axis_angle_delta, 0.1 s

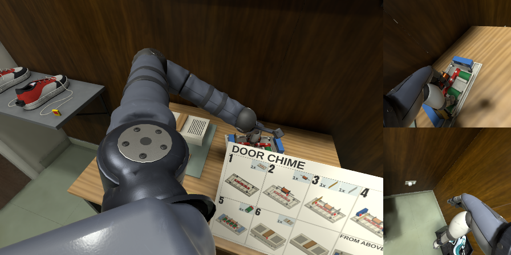R 630 -227 1202, 0 0 -100, 100 0 0, 96, tips 15 -12 123, 21 106 124, 4 106 125, -13 107 122, -28 104 102. L 484 430 835, 6 -10 -99, -84 -54 0, 14, tips 15 -26 125, 15 -68 125, 7 -43 74, -10 -41 65, -21 -39 59. Head 69 45. Camera 79 76 1407, 25 66 -71, 93 -36 0

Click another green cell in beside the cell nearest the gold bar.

right position: 0.0 0.0 0.0
left position: 0.0 0.0 0.1; rotation: 0.13 0.13 0.98 22.7; thumb: 0.0 0.0 0.0; index: 0.0 0.1 0.0; middle: 0.0 0.0 0.0; ring: 0.0 0.1 0.1; little: 0.0 0.0 0.0
head: -0.1 0.0
